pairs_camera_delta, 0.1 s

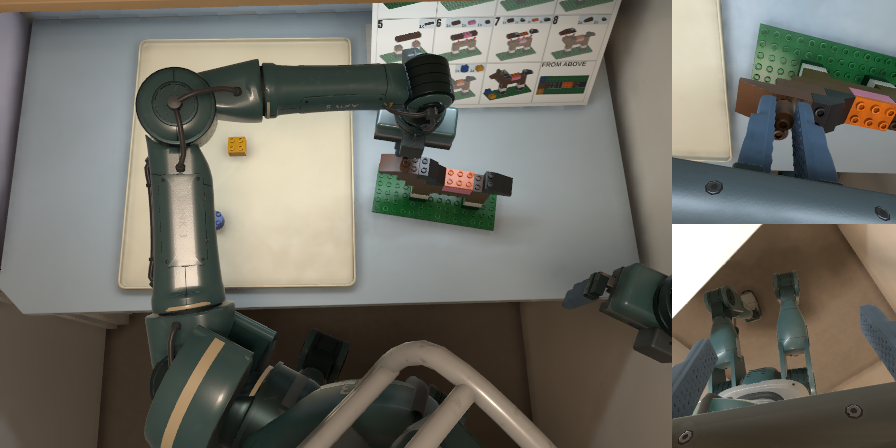R 319 110 646, 0 27 96, 89 43 -12, 110. L 114 -118 923, 1 26 97, 99 15 -5, 14. Base. Camera 1028, 0 -27 -96

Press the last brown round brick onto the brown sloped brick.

L: position x=+0 y=+2 z=+4 grip=-14
